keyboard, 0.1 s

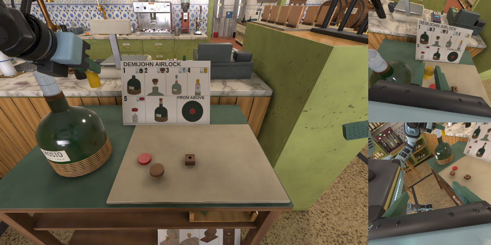R 204 121 109, -88 43 19, 30 19 94, 110. L -232 127 404, 11 59 80, 99 0 -13, 25. Head 15 36. Camera 480, 0 59 81, 100 0 0

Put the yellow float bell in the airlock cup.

L> a23 r8 w6 q3 x25
